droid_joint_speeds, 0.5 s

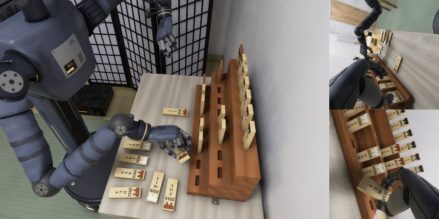R joints 25 27 -32 120 11 -64 -6, 584 -116 912, 57 -18 -80, 66 68 31, 30, tips 15 25 124, 23 70 125, 7 70 125, -10 42 56, -22 41 51. L joints 121 99 -115 130 114 -56 -81, 407 303 997, 54 -6 -84, 10 99 0, 44, tips 15 -17 124, 24 -76 125, 7 -76 125, -9 -40 66, -21 -39 59. Torso joints 658. Base. Camera 708 -489 1585, -27 60 -76, 93 36 -5

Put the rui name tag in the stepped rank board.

[0.14, 0.22, -0.13, 0.00, 0.10, 0.46, -0.40, 0.84, 0.000, 0.000, 0.000, 0.000, 0.000, 0.000, 0.000, 0.000, 0.000, 0.000, 0.000, 0.000, 0.000, 0.000, 0.000, 0.00, 0.00, 0.00, 0.00, 0.00, 0.00, 0.00, 0.54, 0.000, 0.000, 0.000, 0.000, 0.000, 0.000, 0.000, 0.000, 0.000, 0.000, 0.000, 0.000, 0.000, 0.000, 0.000, 0.000, 0.000, 0.000, 0.000]
